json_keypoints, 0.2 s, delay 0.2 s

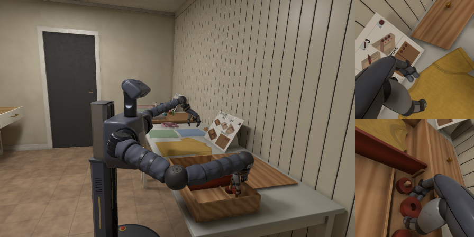R 637 -155 60, 8 -1 -100, 1 100 0, 38, tips 15 19 124, 24 72 125, 6 72 125, -10 43 56, -22 42 51. L 399 538 203, 0 0 -100, -100 6 0, 45, tips 15 -17 125, 23 -77 126, 7 -77 125, -10 -40 66, -21 -39 60. Base. Camera 414 -1128 605, -8 97 -21, 99 9 4
{"right": {"points": [626.8, -154.1, 179.7, 636.5, -183.6, 60.3, 637.2, -126.0, 60.0], "thumb": [15.4, 19.2, 124.1], "index": [23.9, 71.6, 125.2], "middle": [6.2, 72.0, 124.9], "ring": [-9.9, 43.2, 55.7], "little": [-21.8, 41.8, 50.8]}, "left": {"points": [399.6, 537.1, 322.8, 366.5, 539.7, 202.9, 431.8, 535.6, 202.7], "thumb": [14.6, -16.6, 124.9], "index": [23.4, -77.4, 125.9], "middle": [6.6, -76.6, 125.5], "ring": [-9.5, -40.0, 66.1], "little": [-20.9, -39.3, 59.7]}, "base": [0.0, 0.0, 0.000]}

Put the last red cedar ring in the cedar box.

{"right": {"points": [627.2, -153.4, 168.7, 637.1, -175.5, 49.2, 637.6, -132.8, 49.0], "thumb": [15.7, 28.5, 123.0], "index": [23.5, 66.4, 124.2], "middle": [6.2, 67.7, 123.8], "ring": [-10.1, 43.5, 55.6], "little": [-21.2, 41.3, 51.2]}, "left": {"points": [399.7, 537.3, 322.7, 366.3, 539.9, 202.8, 432.2, 535.7, 202.6], "thumb": [14.7, -16.3, 124.9], "index": [23.4, -77.3, 125.9], "middle": [6.6, -76.5, 125.5], "ring": [-9.6, -39.9, 66.1], "little": [-20.7, -39.2, 59.7]}}
